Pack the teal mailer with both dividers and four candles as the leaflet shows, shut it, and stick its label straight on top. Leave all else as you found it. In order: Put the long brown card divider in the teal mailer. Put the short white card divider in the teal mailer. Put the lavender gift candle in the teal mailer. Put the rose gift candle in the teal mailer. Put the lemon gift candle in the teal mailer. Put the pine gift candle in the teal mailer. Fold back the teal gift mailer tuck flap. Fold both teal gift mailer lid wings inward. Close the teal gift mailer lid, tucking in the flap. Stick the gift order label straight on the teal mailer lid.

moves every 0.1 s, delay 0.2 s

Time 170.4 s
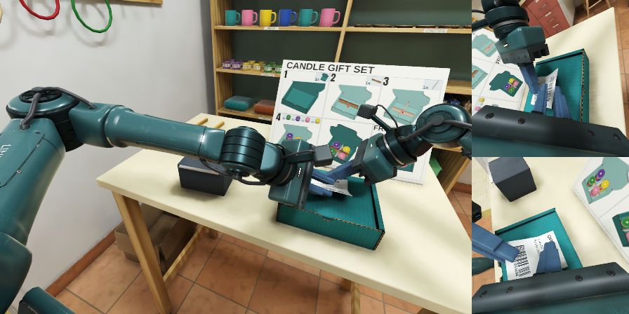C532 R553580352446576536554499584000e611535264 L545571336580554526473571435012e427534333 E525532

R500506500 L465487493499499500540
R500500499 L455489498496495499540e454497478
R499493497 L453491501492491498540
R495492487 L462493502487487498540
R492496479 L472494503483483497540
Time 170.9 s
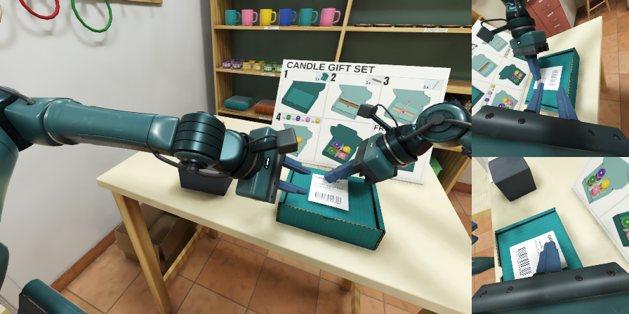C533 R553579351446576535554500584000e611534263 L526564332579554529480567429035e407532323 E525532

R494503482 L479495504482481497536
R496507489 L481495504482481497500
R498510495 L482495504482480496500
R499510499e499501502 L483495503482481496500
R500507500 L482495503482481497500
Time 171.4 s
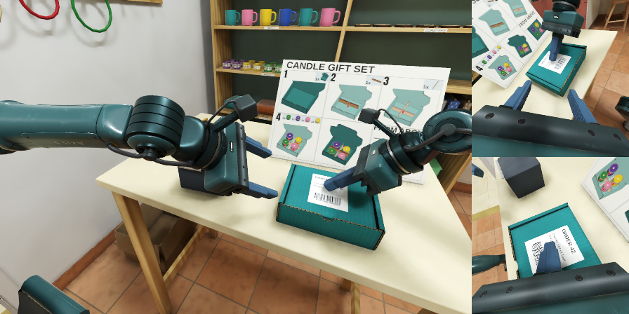C532 R550580344446576535554500584000e614533259 L513561334571560536512540409080e399534317 E525532

R500506500 L482496503482481497500
R500500499 L483497503483482497500
R499493497 L484496503484482497500
R494492488 L487496502487486498500e494495494
R491496479 L490497501491491498500
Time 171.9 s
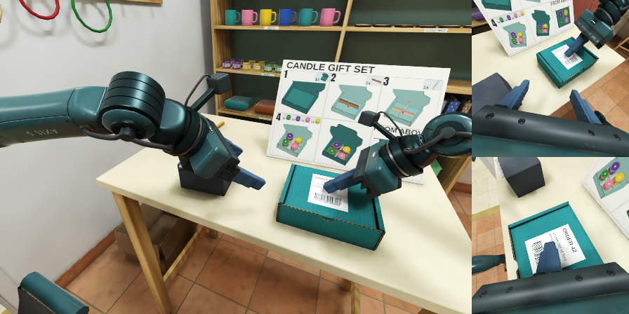C533 R550579343446576535554500584000e614531258 L503558335562568539547508412080e395533313 E525532

R493503482 L495499501495495499500
R496507490
R498510496
R499510498
R500508499
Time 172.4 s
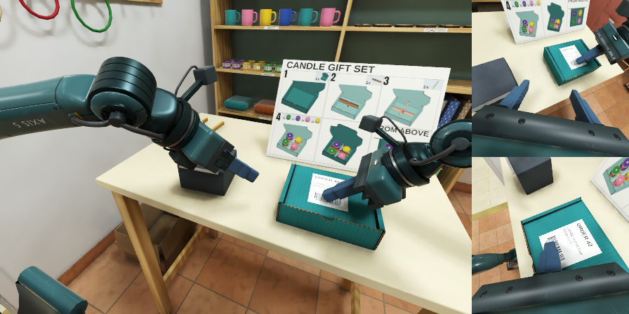C532 R547580337446576536554499584000e617530255 L500557335559571538555499416080e394532312 E525532

R500506499
R500494499
R503481496498501500540
R512473487500508500540
R524475477501515500540e515478463
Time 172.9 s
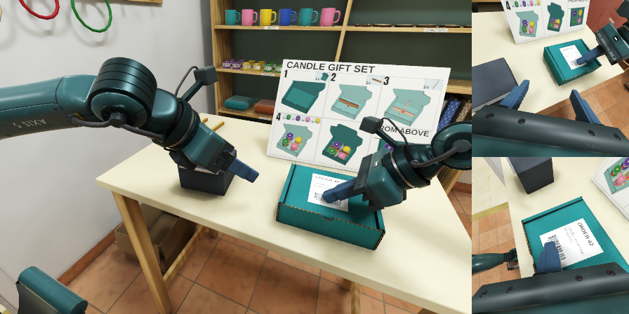C533 R547576336446576535555500583000e617529254 L500558335559571538555500416080e394532311 E525532

R531481470502520501540e518480450
R535485466502523502540e518487443
R536487464502523502540e515494442
R537487464502523502540
R536488465501523502535
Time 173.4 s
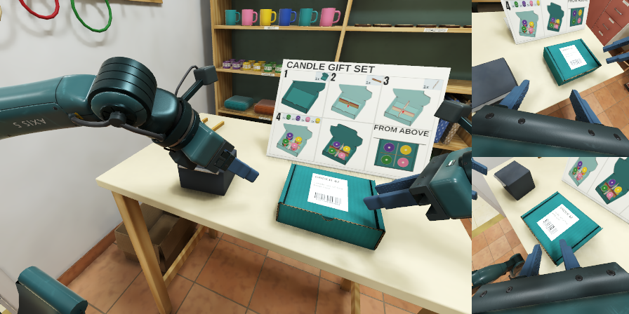C532 R564566319462573556582499557045e626521227 L500557335559571538555500416080e394532312 E525532

R535488467501522501500
R528491473501518501500
R520494481501513501500
R511497491
R504499498499502499500
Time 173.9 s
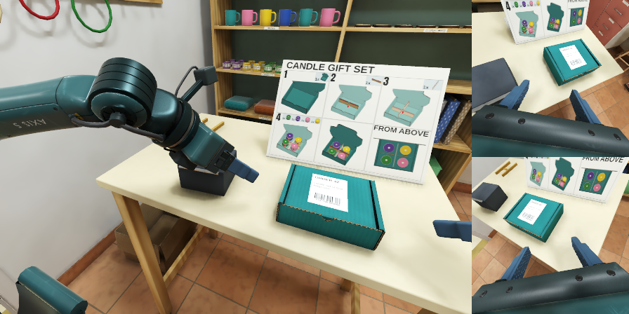C532 R580560303482570569597501524080e629528202 L500558335559571538555500416080e394532312 E525532

hold
hold
hold
hold
hold
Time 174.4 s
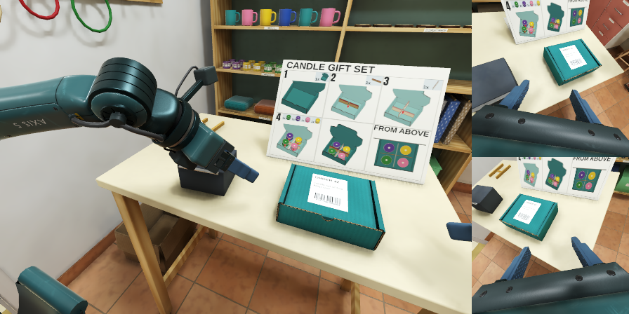C532 R581560303484571569597500522080e629528202 L500558335559571538555500416080e394532312 E525532

hold
hold
hold
hold
hold
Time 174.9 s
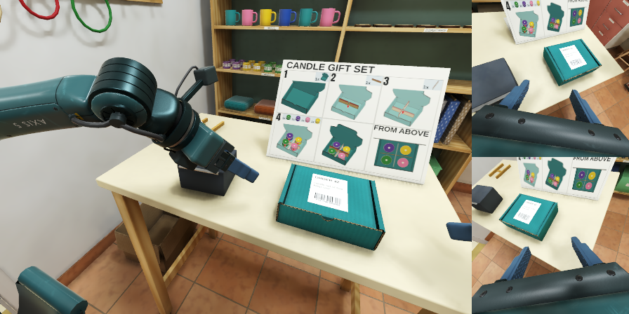C532 R581560303484571569597500522080e629528202 L500558335559571538555500416080e394532312 E525532

done
